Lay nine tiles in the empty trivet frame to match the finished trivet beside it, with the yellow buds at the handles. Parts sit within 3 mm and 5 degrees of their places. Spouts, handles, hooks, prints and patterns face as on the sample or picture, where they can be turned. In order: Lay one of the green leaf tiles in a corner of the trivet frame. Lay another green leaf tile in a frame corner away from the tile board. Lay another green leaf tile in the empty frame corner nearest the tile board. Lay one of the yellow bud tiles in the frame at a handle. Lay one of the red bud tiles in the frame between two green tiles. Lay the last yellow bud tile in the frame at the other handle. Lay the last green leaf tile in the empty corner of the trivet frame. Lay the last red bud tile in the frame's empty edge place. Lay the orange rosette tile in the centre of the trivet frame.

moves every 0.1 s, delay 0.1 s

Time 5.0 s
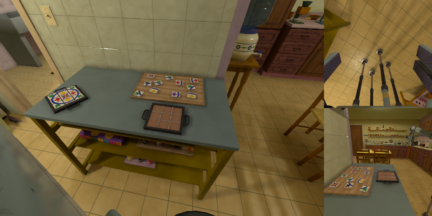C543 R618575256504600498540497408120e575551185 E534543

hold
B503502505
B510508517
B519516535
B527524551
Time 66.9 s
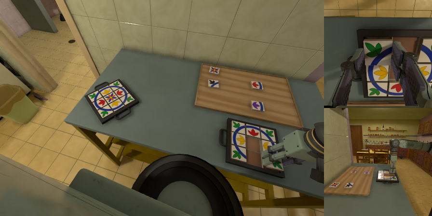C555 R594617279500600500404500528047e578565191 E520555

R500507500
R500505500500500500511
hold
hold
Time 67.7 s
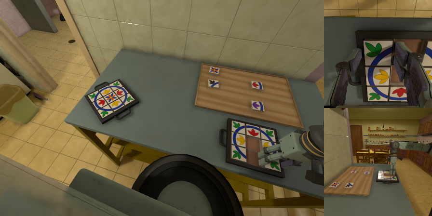C555 R595620279500600500404500528058e578566190 E520555

R500485501
R501480505e502487505
R503481513e507485512
R508484529500499500500e517486527
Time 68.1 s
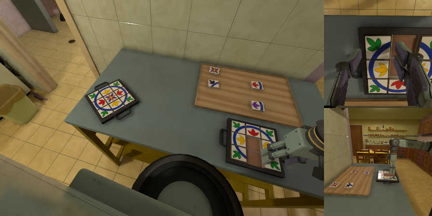C555 R595614280500600500404501528058e579564191 E520555

R512488544e526491542
R514493555500499500500e528491552
R515496560500499500500e526492556
R515499560500499500500e522495557
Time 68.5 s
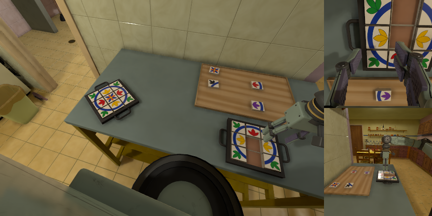C555 R600609299500600499404500527058e588559207 E520555

R515500561501498500500e519500560
R516501561e514500559
R516501561501499499500e510501560
R516500560501499499500e505499559
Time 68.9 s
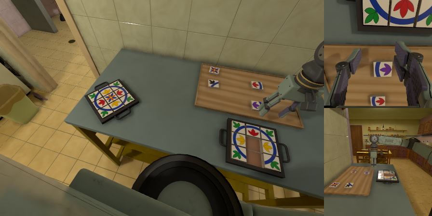C555 R606609324499600499403499525058e596558232 E520555

R515501560501498499500
R516502560
R516503561
R516506559500499499500e487503563
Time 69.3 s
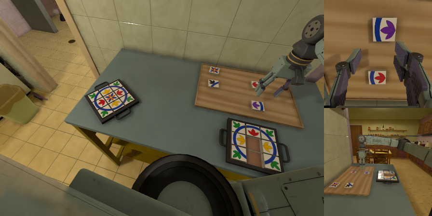C555 R611609345499600500403499523058e597558257 E520555

R514507552
R510507537501499498500
R506507521
R504504508501499499500
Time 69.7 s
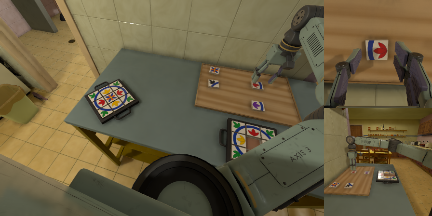C555 R617612367499600499402500522058e591560281 E520555

hold
hold
hold
R501510500
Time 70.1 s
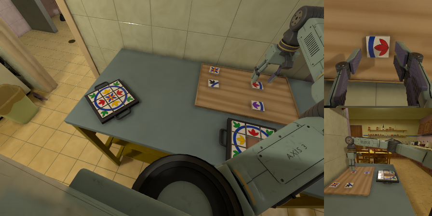C555 R617612368500600500402500521058e590561283 E520555

R501518501
R500521500
R500515500500500500479
R500508500
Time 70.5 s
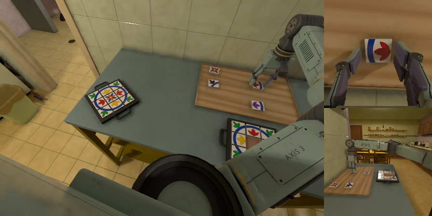C555 R617618369500600500402500521058e591564283 E520555

R500504500
hold
hold
hold
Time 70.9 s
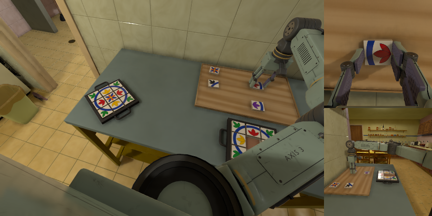C555 R618620368500600500402500521048e591566282 E520555

hold
hold
R500494500
R500487499e499490499
R498481495500503500500
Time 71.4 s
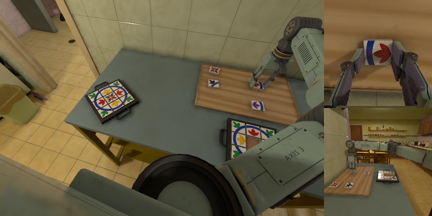C555 R617619368500600500402500521047e591565282 E520555

R495482488500507500500
R488485473500515500500
R483489457500523500500e514490450
R479493446500529500500e513490439
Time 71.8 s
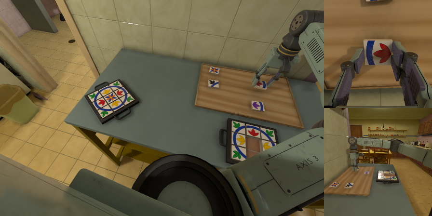C555 R615613363500600500405500532047e593561276 E520555

R476496442500532501500e509490437
R475499441500533502500e504490438
R476500442499532502500e499490440
R476500441499532501500e496493442
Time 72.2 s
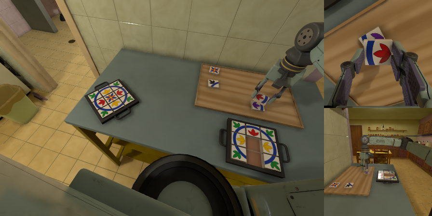C555 R605611338501600501431500572047e597556250 E520555

R475500441499532501500e491491441
R476500442499532501500e487491443
R476500441499533502500e482490442
R476501440500533502500e477491440
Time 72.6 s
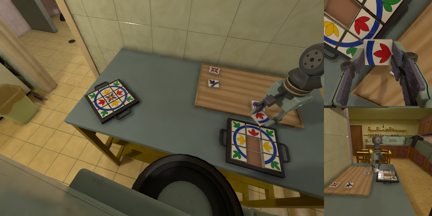C555 R595611314501600501469500595047e593553226 E520555

R476504441500532501500
R477506445499531501500
R479508449499528501500e469496452
R485507464499520501500
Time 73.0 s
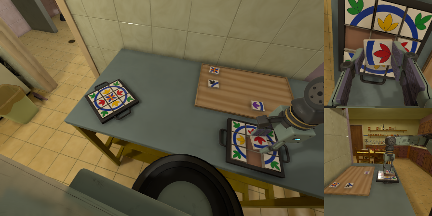C555 R585613291501600501513499599047e583550202 E520555

R491507479500512501500
R496504492
R499502497500502500500
hold
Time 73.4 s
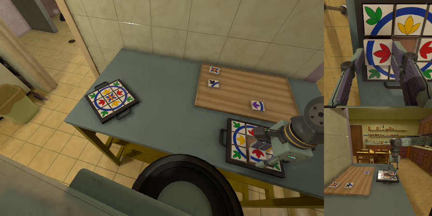C555 R582615283500600501528499596047e576550192 E520555

hold
R500505500
R500509500
R500511501
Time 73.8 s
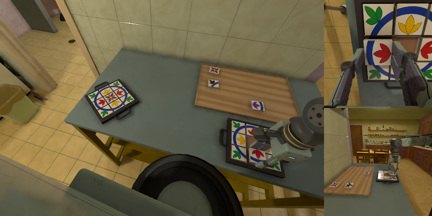C555 R582616282500600500529500596047e576550192 E520555

R501508501
R500506500
R500504500500500500511
R500503500
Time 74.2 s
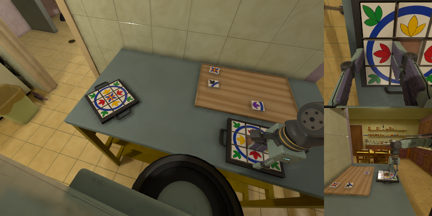C555 R582619283500600500529500596047e576552192 E520555

hold
hold
hold
hold
R500493500
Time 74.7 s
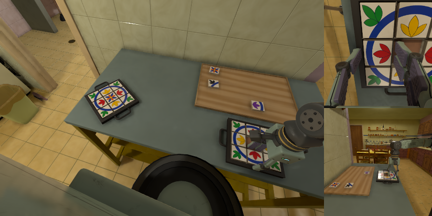C555 R582620283500600500529500596058e577552192 E520555

R500485501
R500480506
R499481514e505486513
R497484532e516483532
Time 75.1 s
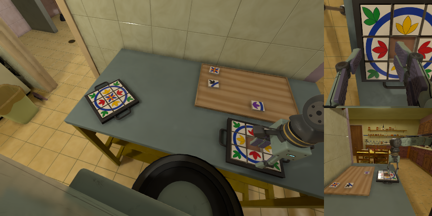C555 R582614284500600501529499596058e577550193 E520555

R496488549499501500500e527487550
R494493561e536505563
R494496566500502500500e533509568
R493499568e524503569
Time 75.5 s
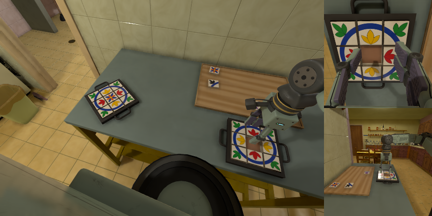C555 R580610305500600499530501596058e586546211 E520555

R494500566501502500500e515497567
R494500568e509496568
R494500567
R494500568501501499500
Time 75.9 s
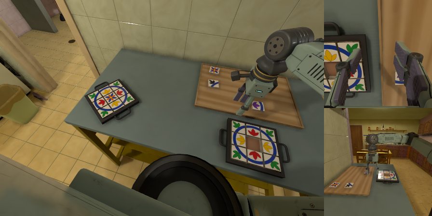C555 R578610328499600499532501595058e594547240 E520555

R494500566501502499500
R495500567e490505563
R494501567e485506563
R494502567501501500500e480507563
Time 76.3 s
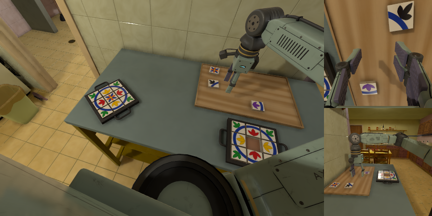C555 R575609356500600499534501594058e592548268 E520555

R494503567501502499500e475510562
R496505565e471512559
R496507559e469513553
R498507542501501500500e475510537
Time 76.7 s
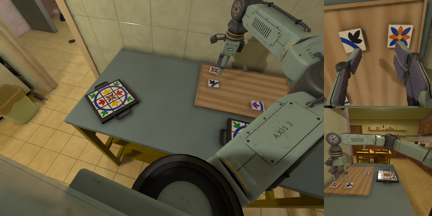C555 R572611386500600499535501594058e582552294 E520555

R499506525
R502504510
hold
R502500500501500499500
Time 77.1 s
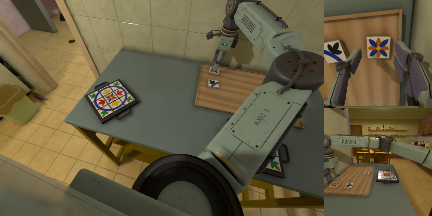C555 R571613396499600499536501593058e574556306 E520555

hold
R501502500
R500509500
R500517500
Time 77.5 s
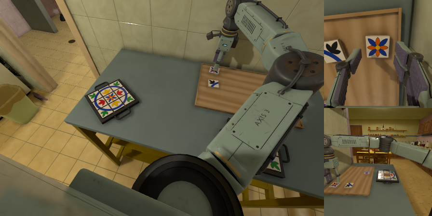C555 R572613396500600500536500593058e574556306 E520555

R500518499501500500500
R501515500501500500479
R501508500
R499504500
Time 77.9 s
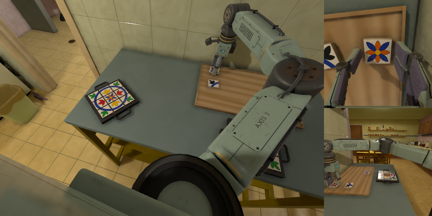C555 R572620396500600500536499593058e576559305 E520555

R499501500
hold
hold
hold
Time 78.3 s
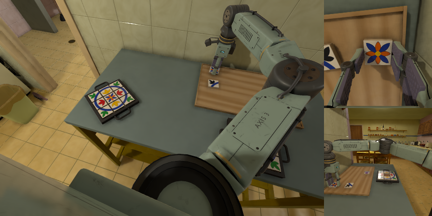C555 R572620396500600500536499593047e576560305 E520555

hold
R500494500
R500487499
R501482494
R502481485
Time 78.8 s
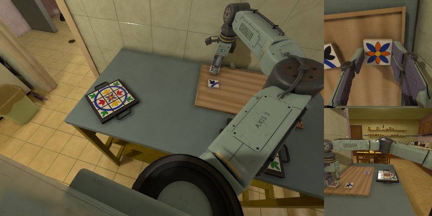C555 R572618396500600501536499593047e576559305 E520555

R505484467500499500500e519483469
R508489450e527482454
R510493437499499501500e531486440
R510496433499499501500e528490437
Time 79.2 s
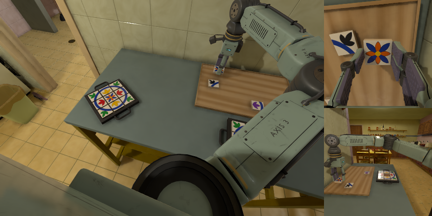C555 R573612384501600501535499594047e583552293 E520555

R510499431499498501500e523491435
R509500431e517493435
R509500432e512495435
R510501431499499500500e507496433
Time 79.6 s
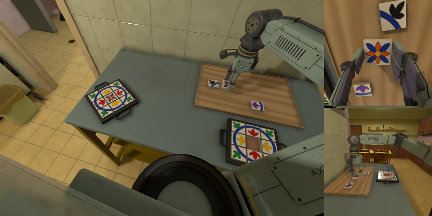C555 R577611356501600502533498594047e592549266 E520555

R510500432499498500500e502497433
R510501431499498501500e498501431
R510502432499498501500e492501432
R510504433
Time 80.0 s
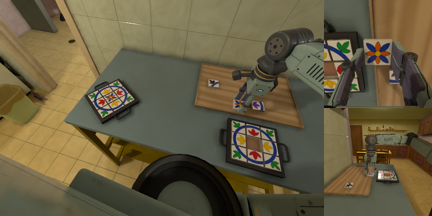C555 R581611328501600502531498595047e594547238 E520555

R509506434
R508508440498499501500
R506508457
R504507475499499500500
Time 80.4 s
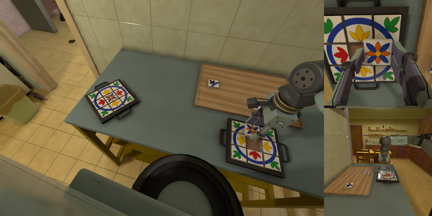C555 R585613302500600501530499595047e587551211 E520555

R502504490
R501502496
hold
hold
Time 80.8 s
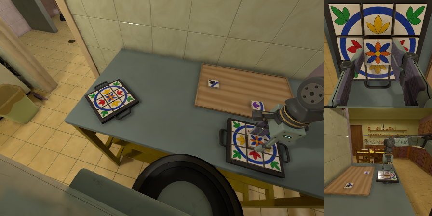C555 R586615295501600500529500596047e585552205 E520555

R500502501e500498501
R500505501e500498501
R500507501
R500507500
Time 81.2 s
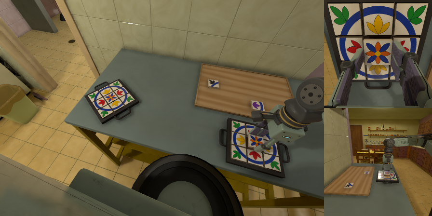C555 R586616295500600500529500596047e585552205 E520555

R500506500
R500505500500500500511
R500503500
hold
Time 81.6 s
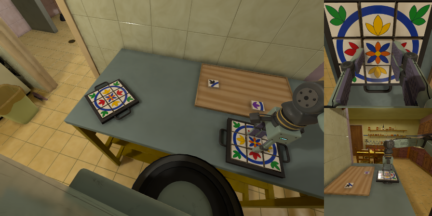C555 R586619295500600500529500596048e585553205 E520555

hold
hold
hold
R500493500
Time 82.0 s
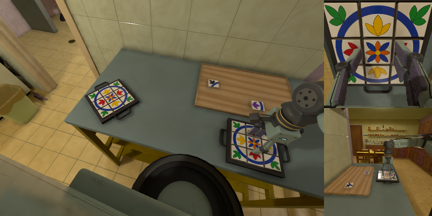C555 R586619295500600500529500596058e585553205 E520555

R500483500500500500535
R501469500501500498500
R501458500503500496500
R501452500505500492500e486478490
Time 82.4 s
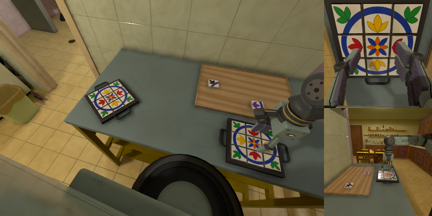C555 R586610295502600501529498596066e584551204 E520555

R500452500507500489500e483478488
R500452500506500491500e484479490
R501455500504500494500
R501472501
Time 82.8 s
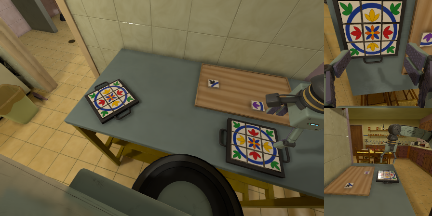C555 R586590295515598510528487595093e578542200 E520555

R500489501
hold
hold
hold
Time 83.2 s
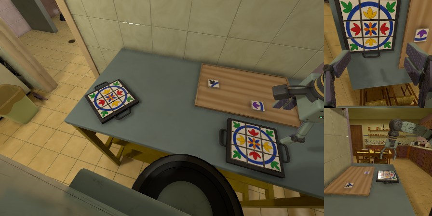C555 R586585295516598510528485595093e577540200 E520555

hold
hold
hold
hold
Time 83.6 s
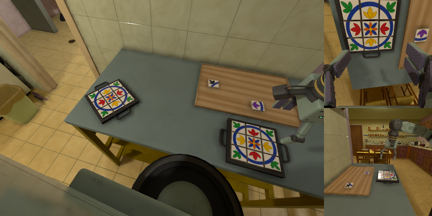C555 R586585295516598510528486595093e577540200 E520555

hold
hold
hold
hold
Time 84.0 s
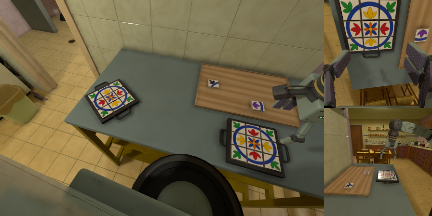C555 R586585295516598510528486595093e577540200 E520555

done
